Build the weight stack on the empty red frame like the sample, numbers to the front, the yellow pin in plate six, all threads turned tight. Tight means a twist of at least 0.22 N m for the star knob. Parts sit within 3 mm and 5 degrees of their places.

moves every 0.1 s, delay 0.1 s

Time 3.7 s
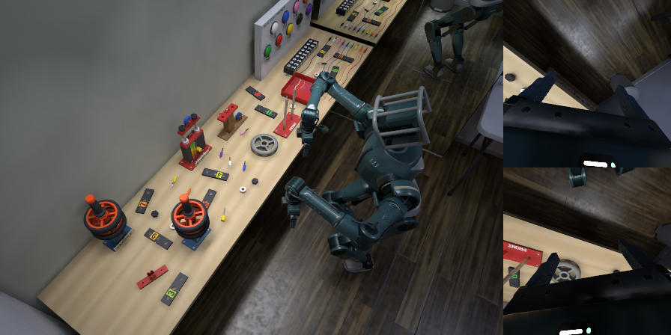C554 R562835519500600500500500400110e590790589 L539830422500600500501500400110e599785377

hold
R499498503500502499500
R497495506500506496500
R495492511499511493500
R493489515499515491500
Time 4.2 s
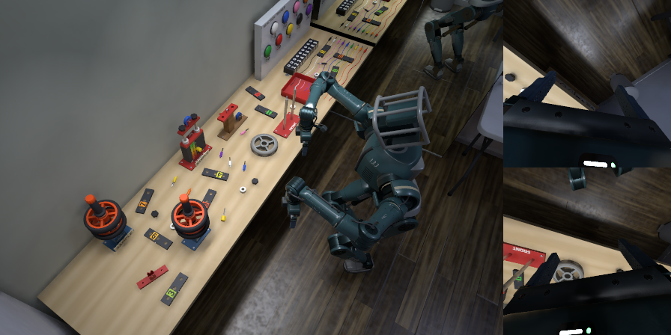C554 R561833522506600499491500400110e590790589 L539830422500600500501500400110e599785377

R492486517498518488500
R491485517496521486495
R490485517495523486500
R490485517494523487486
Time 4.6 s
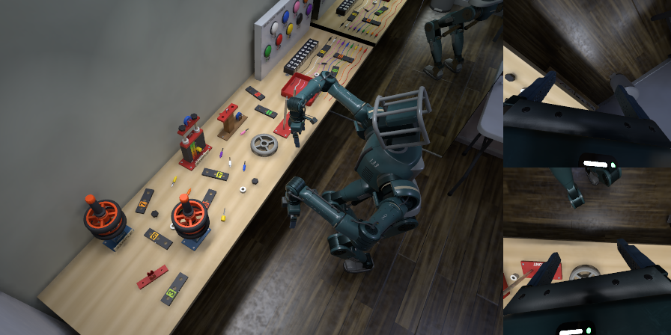C554 R557827530524596489461500408105e591791591 L539830422500600500501500400110e599785377

R490485516492523487500
R490486514491523488483e505502507
R489486514491523489500e507501508
R488485514490523490484
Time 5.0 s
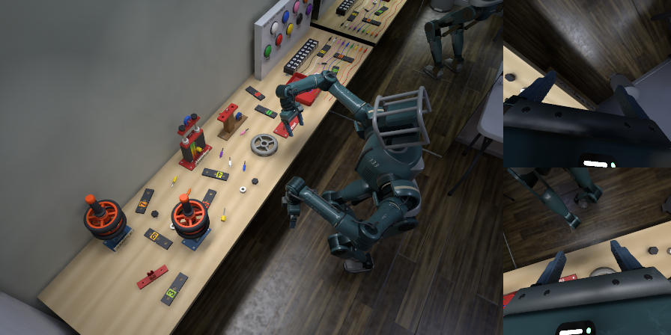C554 R552820536534588467430500428080e594792594 L539830422500600500501500400110e599785377

R487485514488523490500
R486484514487523491483
R485483514487523493500
R484482515487523495500
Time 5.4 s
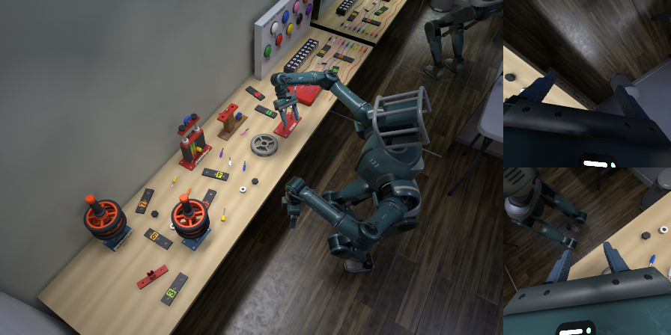C554 R545813543528575440410500457054e597795599 L539830422500600500501500400110e599785377

R484483515487521496500
R486485514488518497500
R489488511491514498500
R492491509494509499500
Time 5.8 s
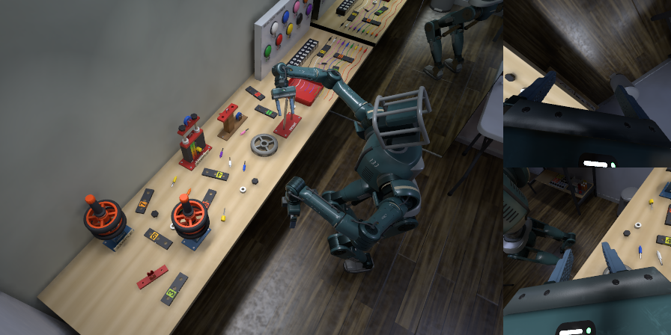C554 R539806549512561422401500484054e602798604 L539830422500600500501500400110e599785377

R495495505497505500500
R498498502499502500500
hold
hold
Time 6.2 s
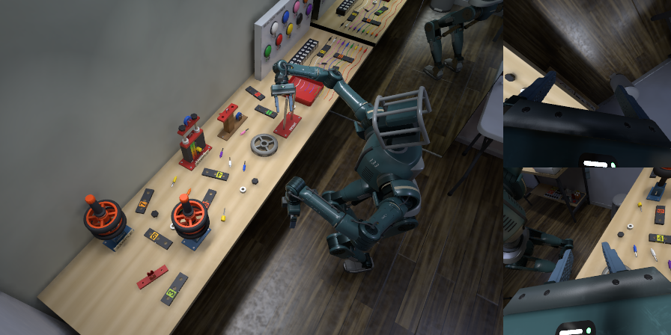C554 R538805550509559420401500489054e603798605 L539830422500600500501500400110e599785377

hold
B502499497
B506497489
B513494478
B519491467
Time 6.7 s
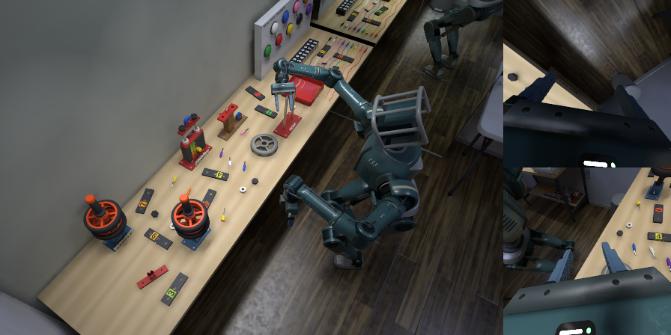C554 R538805555506559420400500492054e604798608 L535830428500600501498501400110e592785381

B525488458
B530486449
B534484441
B538481434
